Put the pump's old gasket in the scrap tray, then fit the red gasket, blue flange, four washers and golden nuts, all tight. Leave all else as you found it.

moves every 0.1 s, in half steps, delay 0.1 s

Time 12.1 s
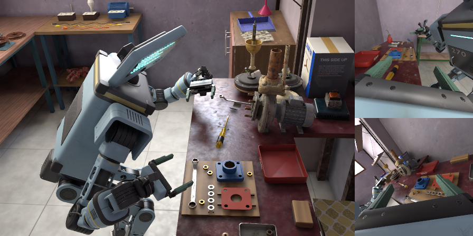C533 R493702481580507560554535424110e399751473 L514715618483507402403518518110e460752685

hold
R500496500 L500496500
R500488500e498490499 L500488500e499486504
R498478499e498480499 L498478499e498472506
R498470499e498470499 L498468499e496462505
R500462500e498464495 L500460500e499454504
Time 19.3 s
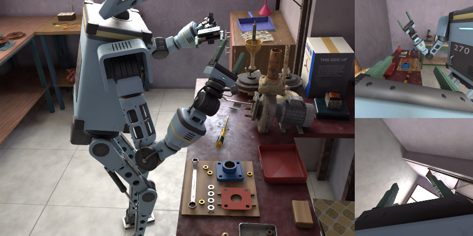C533 R545618544548427549568566532084e466714515 L529661653490507401402518511110e465688715

R542494545530482516500
R542496551527482519500
R542500557524482520500
R542506562523482522500
R544510569522482526500
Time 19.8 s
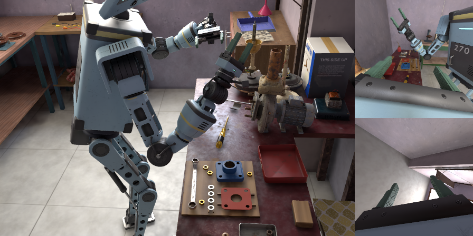C533 R556617558553424538549564559084e475713520 L529661652490507401402518511110e465688715

R543514577519482527500
R540518583517482528500
R537526590512482530500
R533534595509482532500
R527542599506484533500
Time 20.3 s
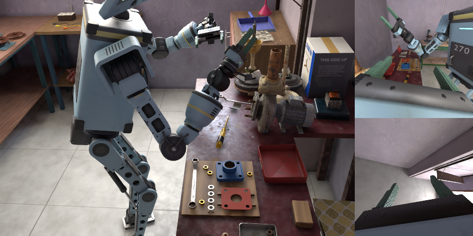C533 R567622580566434537521563575084e487706520 L529661653490507401402518511110e465688715

R523548604504486534500e543478517
R517552604500488532500e541480523
R511556601496488531500
R504564598492490531500
R498568596490492530500
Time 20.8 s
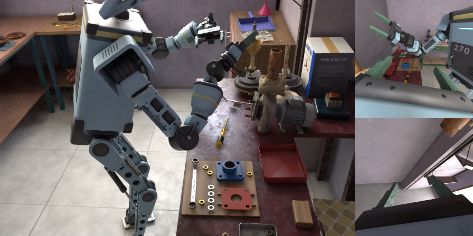C533 R572636607578455544493564577084e497702528 L529661653490507401402518511110e465688715

R494576590488494530500
R489582586484496530500
R484588580480498529500
R480590572479500526500e504504538 L503500499500498500460
R478596562475504525500e499506536 L520500493502492505460
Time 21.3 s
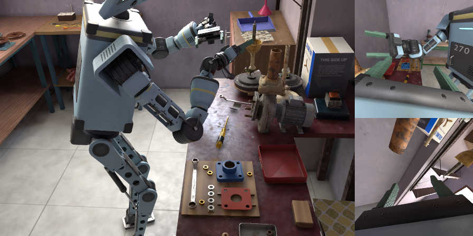C533 R569658631585485551472569567084e499703540 L529661652490507401402518511110e465688715

R476598551471506523500 L540498486504486510460
R474600537471508519500 L560498479507480514460
R475602525470510516500 L575500474510474517460
R476598512467512513500 L579498473512470520466
R476594501465512512500e485512516 L579500473510468519500
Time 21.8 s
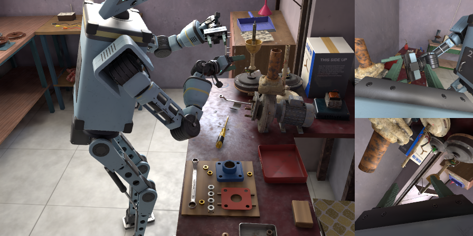C533 R563685641589513545464579550084e495707548 L543661648506513401400506495043e471683712

R476588490467514508500e486512509 L575506474510466517500
R480580481466516504500e484512509 L568510475511466515500
R485572473466516499500 L561512477510466513500
R488564465467518496500 L556516479509466510500
R491556458468518494500 L549522479510464508500
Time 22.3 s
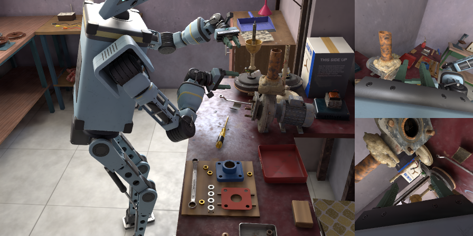C533 R558707637593527525466590528084e490710550 L562663641533525409407494465030e476678710

R491550453469518492500 L544524481509464506500
R494542446470518490500 L539526483507464503500
R495540442468518489500 L534530484508462501500
R497536443468518487500 L530532484510462502500
R497532447473518487500e496502490 L530532484510464502500
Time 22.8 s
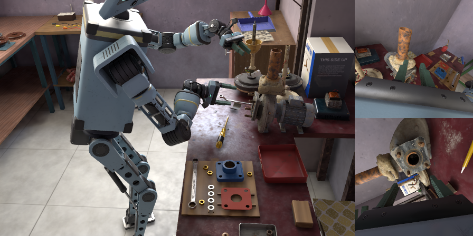C533 R556720621598521499479598502084e486713547 L574671636562535430426495433030e476679709

R497526458478514491500 L529530486508464501500
R499518470483510493500 L525528486506466500500
R498510484 L519524490506472500500
R500504496498502499500 L515516495504480500500
L510508497
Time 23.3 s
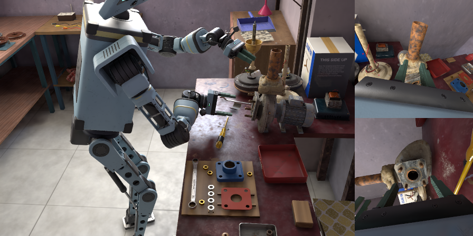C533 R556724614598515489484598491084e486713545 L580678632578538451447500415030e478683701

L504504501502496501500
hold
hold
R524500505500502500460 L517498483
R551500512500502500460 L536496469
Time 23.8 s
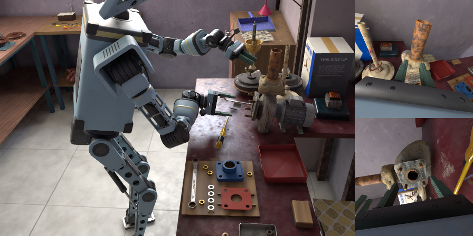C533 R556725615598515488484598491084e486713547 L580678632579539453448500414030e479682699

R566502513503502499460 L545498462500502500500
R567504511503502499460 L544500464
R560504507500500500460 L533498472
R551506501500500500471 L522498483
R540506497 L517500490
